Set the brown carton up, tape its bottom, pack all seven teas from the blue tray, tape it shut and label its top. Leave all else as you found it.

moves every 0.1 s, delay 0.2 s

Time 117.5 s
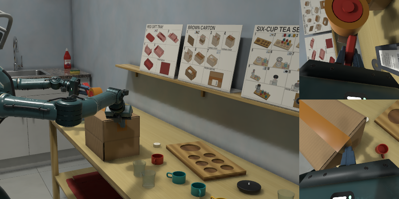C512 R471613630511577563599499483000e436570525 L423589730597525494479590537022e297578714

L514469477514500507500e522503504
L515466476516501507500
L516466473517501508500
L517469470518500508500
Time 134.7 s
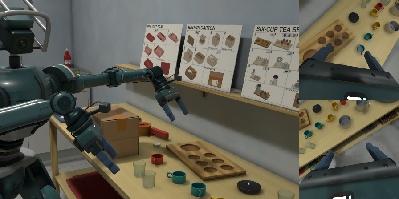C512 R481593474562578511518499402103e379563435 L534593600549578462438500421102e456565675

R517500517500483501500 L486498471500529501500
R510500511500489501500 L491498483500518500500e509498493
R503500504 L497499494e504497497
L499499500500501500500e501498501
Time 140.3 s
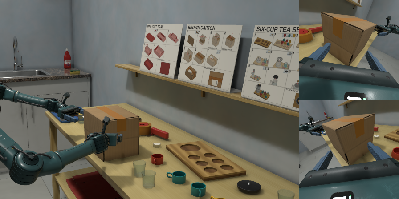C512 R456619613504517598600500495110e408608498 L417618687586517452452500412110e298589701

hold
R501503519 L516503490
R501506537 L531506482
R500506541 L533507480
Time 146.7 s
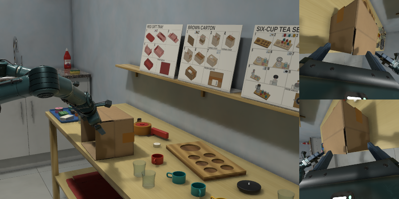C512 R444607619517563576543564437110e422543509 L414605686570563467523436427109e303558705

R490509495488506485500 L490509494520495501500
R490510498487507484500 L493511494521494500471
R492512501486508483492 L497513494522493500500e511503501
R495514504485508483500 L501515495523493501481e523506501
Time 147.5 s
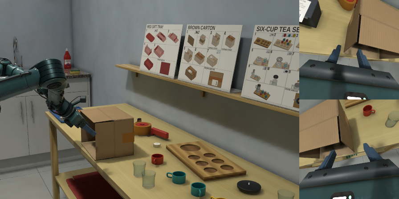C512 R437617619560570540546511412086e422540530 L411616680568570521539489409050e307556705

R501500500499501499492
L499499500
R501500500500499500492 L501501500500500500500
hold
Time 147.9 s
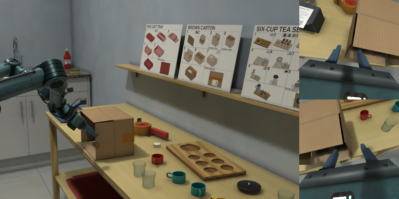C512 R440621622566568531542500409070e419541544 L415619680566568531542500409050e321556703

R499500500500500500492
hold
R500501500500500500497
R506509503501500499500 L504509502500500499500
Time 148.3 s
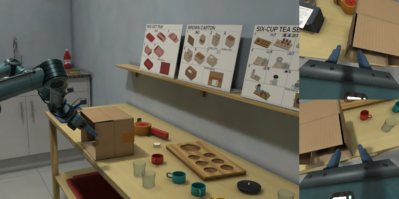C512 R440621623566568531543500410054e419541544 L415620680566568531542500409050e321556703

R514523506502500497500 L511523505501499497500
R517527508501499497500 L515527507502499496500e517513496
R516521507501499497500 L515521507502500497500
R510510504 L509510505
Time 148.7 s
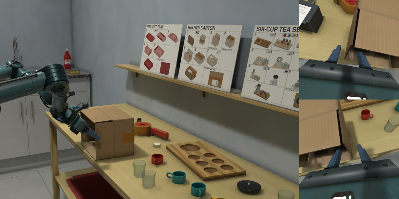C512 R443627624568566532543500410051e420546545 L418626681567566532543500410050e323559703

R504503502
L501500500
R500500500500500500497 L500500499500500499497
L500500500
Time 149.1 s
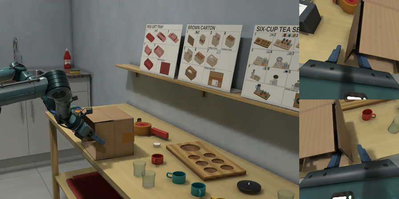C512 R447631626569564533544500410051e421551547 L422630683569565533543500410050e327562702

R500500500500500500497 L500500500500500500497
L500499500500500500497
R500500500500500500497 L500500500500500500497
L500500500500500500497
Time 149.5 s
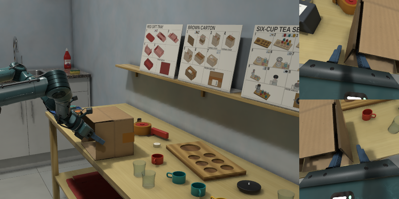C512 R447631626569564533544500410045e421551547 L422630683569564533543500410044e327562702

R500500500500500500497 L500500500500500500497
L500500500500500500497
R500500500500500500497 L500500500500500500497
L500500500500500500497
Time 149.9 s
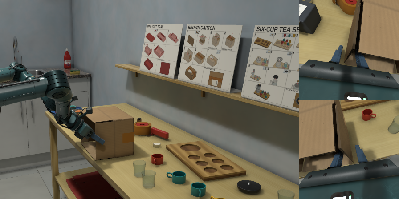C512 R447631626569564533544500410039e421551547 L422630683569564533543500410038e327562702

R500500500500500500497 L500500500500500500497
L500500500500500500497
R500500500500500500497 L500500500500500500497
L500500500500500500497
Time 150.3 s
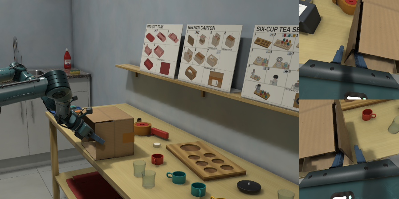C512 R447631626569564533544500410033e421551547 L422630683569564533543500410032e327562702

R500500500500500500497 L500500500500500500497
L500500500500500500497
R500500500500500500497 L500500500500500500497
L500500500500500500497
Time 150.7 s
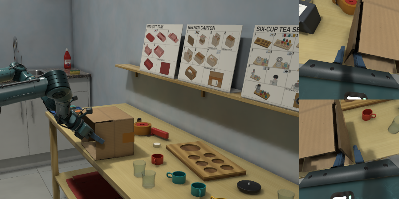C512 R447631626569564533544500410027e421551547 L422630683569564533543500410026e327562702

R500500500500500500497 L500500500500500500497
L500500500500500500497
R500500500500500500497 L500500500500500500497
L500500500500500500497
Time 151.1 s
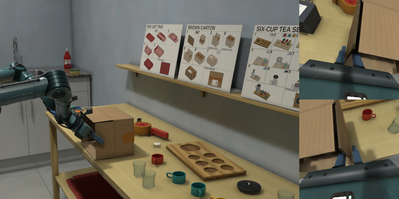C512 R447631626569564533544500410021e421551547 L422630683569564533543500410020e327562702

R500500500500500500497 L500500500500500500497
L500500500500500500497
R500500500500500500497 L500500500500500500497
L500500500500500500497
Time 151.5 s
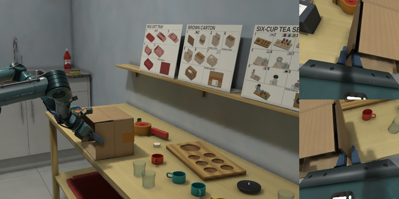C512 R447631626569564533544500410015e421551547 L422630683569564533543500410014e327562702

R500500500500500500497 L500500500500500500497
hold
R500500500500500500497 L500500500500500500497
hold
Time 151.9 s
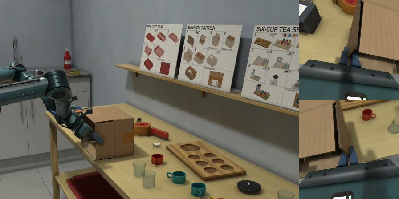C512 R447631626569564533544500410007e421551547 L422630683569564533543500410009e327562702

L500500500500500500497
hold
hold
L500500499500500501507
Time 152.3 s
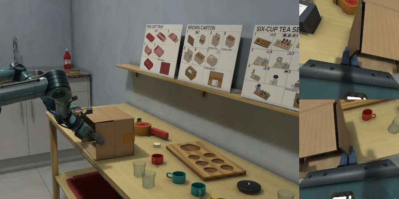C512 R447631626569564533544500410003e421551547 L422630683569564533543500410003e327562702

hold
hold
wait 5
R506484503502500496500e498490501 L506486503498500506500
R513467507504500491500e497484500 L511471506495500513500
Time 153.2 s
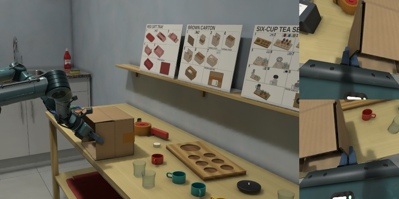C512 R447631626569564533543500410003e421551547 L422630683569564533544499410003e327562702

R518460510506500486509e497486500 L515465508492500519500
R520464510507500484500e498493501 L515470508491500521507
R523466511507500483500e498496503 L518471510490500522500
R523467511507500484500e498498504 L518472509490499521500
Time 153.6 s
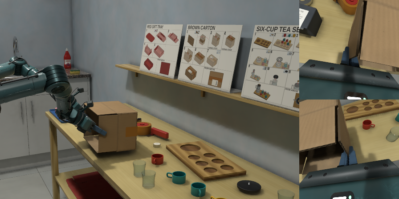C512 R451620628575555536543500410004e420546547 L426620685558576528544500410003e330552700

R523470511507500484500e498500505 L518473509491499520500
R522473510507500485500e498502507 L517475508491500518500
R515481507505500489500 L512483505493500512500
R505492503 L505493502
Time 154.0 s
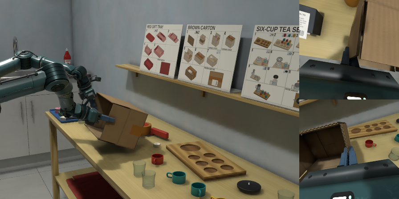C512 R461606634585533541544500410004e419545549 L434608689531594516544501410003e343545692

R499498501500499499500 L501498501499500500500
hold
hold
hold
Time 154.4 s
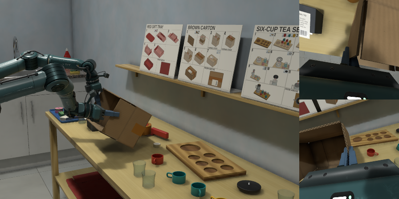C512 R465601636588522542543500410004e418546550 L437604691520597510544500410003e350545686

hold
R500503500495500511492
R500505500490500522500
R499504500487499527500
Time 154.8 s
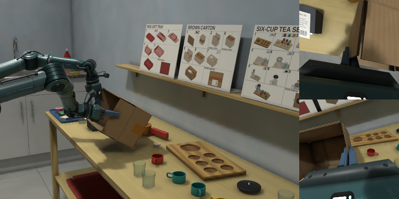C512 R465602635586528541543500410003e418545549 L437604691520598510543500410003e351545686

R498504500488500527500
R497504500488500526500
R496503499488500526500
R495503499488500526500
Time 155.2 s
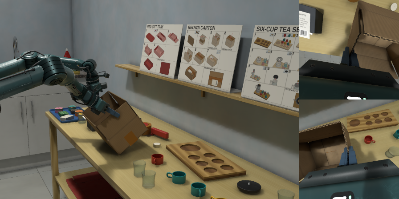C512 R465604635571562534544499410003e418539547 L437604691520597510543500410003e351545686

R495503499488500527500 L501499500500499500500
R495503499489500525500 L501500500
R495501498490500523500
R494501499493499517500
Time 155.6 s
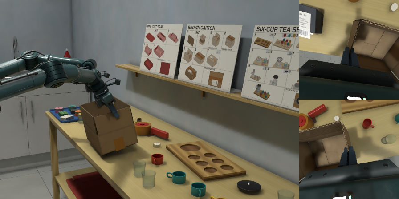C512 R464604635541589519543499410003e417543552 L437603691519598510543501410004e351545686

R496501500497499508500
R498500500
hold
R499500500500499501509 L501499500500500499509
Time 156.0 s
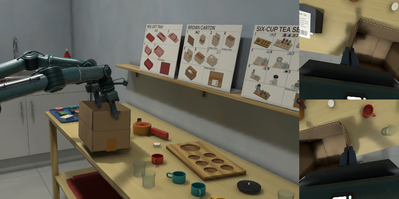C512 R463605634524596511543499410003e414549562 L437604691519598510543501410004e351545686

R502505502 L502505501
R507514504501499500500 L504513502500500498500
R509518505 L505519502
R508518504500500499500 L504518502
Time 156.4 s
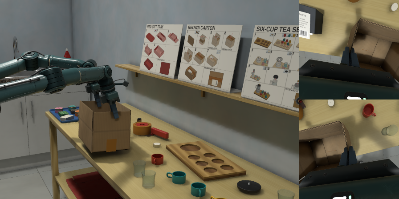C512 R463606635523597511544500410003e413550563 L437605691520597510543501410004e351546686

R506514503 L502515501
R503512502 L500512500
R501508500 L500508499
R500504500501500500509 L500506499500500500500
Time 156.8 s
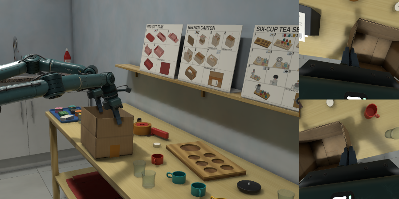C512 R466613636524596511544500410004e411556567 L439612692521597510543500410004e353549686

hold
hold
hold
hold
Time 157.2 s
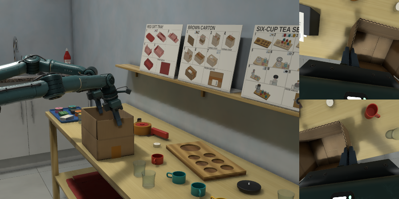C512 R466615636525596512544500410004e412557567 L439613692521597511544500410004e353550686

L500500500500500500500
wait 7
R500502500500500500540 L500500500500500500540
R500502500500500500540 L500500500500500500540
R500501500500501500540 L500500500500500500540
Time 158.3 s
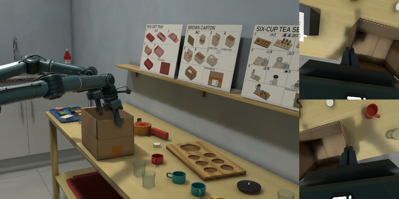C512 R466615636524596512544500410004e412557567 L439613692521597511544501410003e352550686

R501500500500501500535 L500500500500500500537
hold
R500500500
hold
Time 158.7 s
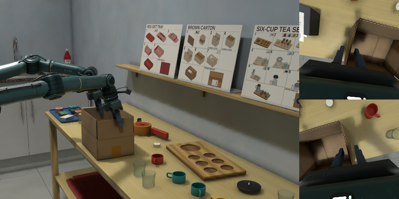C512 R466615636524596512544500410042e411557567 L439613692521597511544501410040e352550686

hold
hold
R500492500502500496500 L501494501502500495500
R499482499505500490500 L502485501504500489500
R497475497506500487500 L501477501507500485500
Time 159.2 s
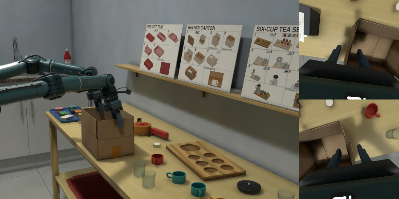C512 R466615636524596512544500410050e411557567 L439613692521597511544501410050e352550686

R495473497507500486500 L501474500508500484500
R496479498506500489500 L501479500506500487500
R497491499 L501490500503500493500
R499499500500500499500 L501498500
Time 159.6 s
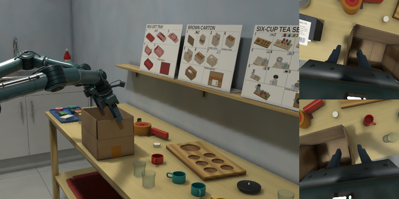C512 R465605636541589520544500410050e416545555 L439605692540590520544500410050e344545691

hold
R500500500
R499492494 L496493497500497500497
R498479485501500499500 L489480492500492500496
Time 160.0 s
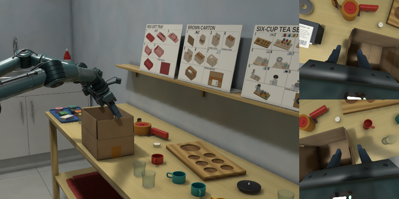C512 R465603635545587522544500410050e417543552 L439602692545586522544500410050e341543692

R497476471501500498504 L479477485501485500500
R495485458501501497500 L470487479501478499497
R495496450502501496504 L465498476501474499500e497482494
R495499448502501496500 L463501475502472500497
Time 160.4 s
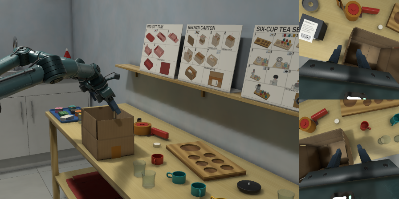C512 R464596629546586522544500410053e418537544 L435596688542586528554500416046e339539692

R495499447502501497503 L462501473502472500500
R494499448501501497500e494492449 L462502472501472499497
R494499448501501496503e491494449 L461502472501471499500
R494499448501501496500e489499449 L461501471501472500497
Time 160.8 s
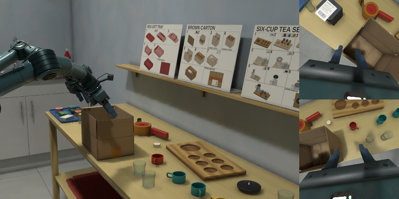C512 R462595604552582525542500409060e418530516 L417596676527585545585501448037e339531688

R495499447501501497503e487504447 L461501470501472500500e512488484
R495500448501501497500e486514445 L461502470501472500497e513489484
R494499448502501497504e484524444 L460502470501472500500
R494499448502501496500 L461501470501472500497
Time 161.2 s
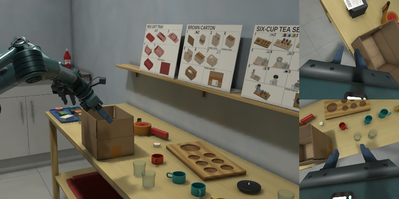C512 R460594584557578526541500409066e414530498 L402596665510585552598500481034e342527684

R496499460501501497500 L470501477501478500500
R498500480 L485501488500488501497
hold
L500501500500500501497
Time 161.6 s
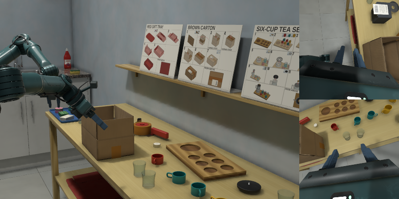C512 R458593563561574527540501408070e406540476 L387597654490584554598499519028e347524678

hold
L500500499500500500497
hold
B500501500
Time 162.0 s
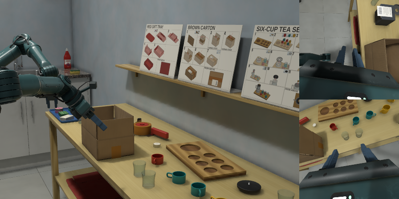C512 R458593562561574527540500408070e405541475 L386597653488584554597500522022e347524678

B500503499
B500506498
B501508498
B501510498
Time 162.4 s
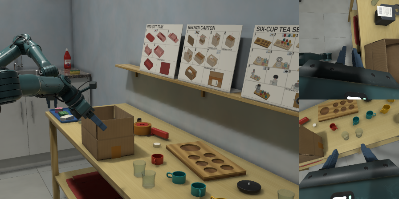C512 R458593562561574526539500408070e405541475 L386597653488584553597500522019e347524678

B501512497
B501515496
B501517496
B501519496
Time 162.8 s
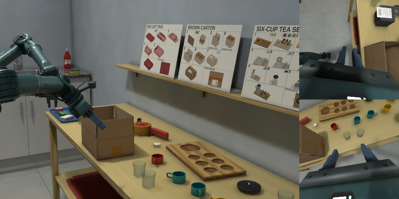C512 R456593566561574526539500408070e402541480 L385597657488584553598500522019e347524683

B501520495
B501523494
B501525494
B501527494
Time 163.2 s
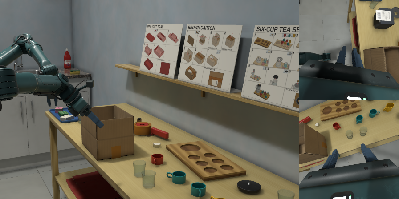C512 R454593571562574525538500407070e399541485 L383597663489584554598500520019e346524689

B502528494
B502529493
B502531492
B502533492
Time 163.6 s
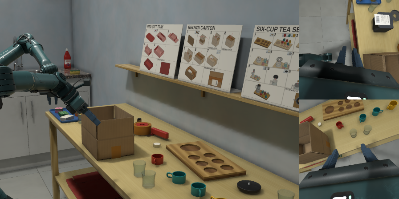C512 R450593579562574524536500407070e394541494 L381597673490584554598500519019e344524699

B502534492
B502535492
B502537491
B502538491
